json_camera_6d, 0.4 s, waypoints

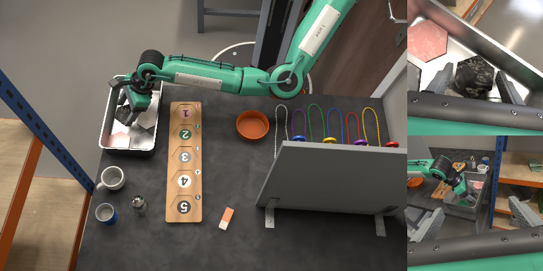R -339 -420 1002, 24 97 -6, -95 22 -22, 110. L -248 -73 1098, -50 57 65, -37 -82 43, 73. Camera 961, 0 -46 -89
{"right": {"position": [-0.339, -0.420, 1.002], "rotation": [0.198, -0.113, -0.974, -0.950, 0.221, -0.219], "gripper": 0.110}, "left": {"position": [-0.248, -0.073, 1.098], "rotation": [-0.784, 0.027, -0.620, -0.371, -0.822, 0.432], "gripper": 0.073}}

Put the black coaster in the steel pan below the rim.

{"right": {"position": [-0.339, -0.420, 1.002], "rotation": [0.199, -0.114, -0.973, -0.950, 0.220, -0.220], "gripper": 0.110}, "left": {"position": [-0.248, -0.079, 1.089], "rotation": [-0.784, 0.026, -0.620, -0.371, -0.821, 0.435], "gripper": 0.073}}
